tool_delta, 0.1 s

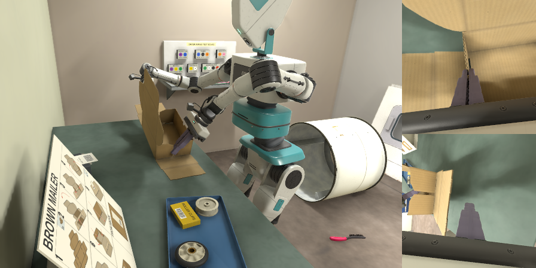R -257 469 1483, 15 70 -70, -30 70 64, 0. L -91 517 1103, -63 78 -1, -39 -31 86, 2. Base. Camera 554, 1 37 93, 100 -4 0

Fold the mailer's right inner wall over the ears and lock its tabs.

R499472517500500500501 L497499504500499500498 B500500500
